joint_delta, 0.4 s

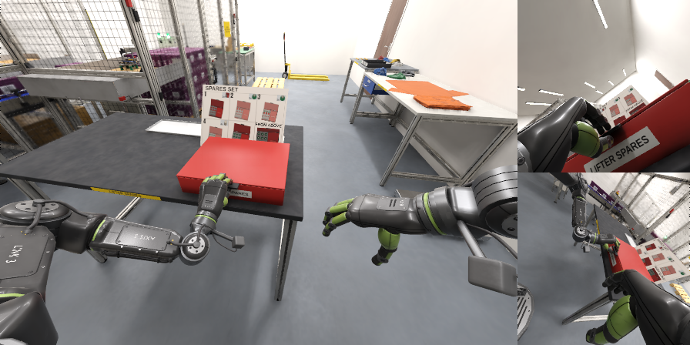R joints 80 63 -61 135 95 -66 8, 342 -119 155, 4 8 -100, 43 90 9, 82, tips 15 -1 124, 21 95 126, 4 95 125, -12 96 122, -28 96 106. L joints 71 56 -110 122 -46 -82 116, 527 209 83, 90 2 -43, -43 -2 -90, 8, tips 15 -33 125, 21 -56 126, 4 -56 125, -12 -54 122, -28 -62 109. Torso joints 361. Base. Head 12 38. Camera 105 18 492, 77 16 -62, 21 -98 0

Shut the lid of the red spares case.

Rt500500500i500500500m500500500r500500500l500500500 L500499500499504502500526t500510499i500483499m500485500r500485499l500489500 B500500500 E500501
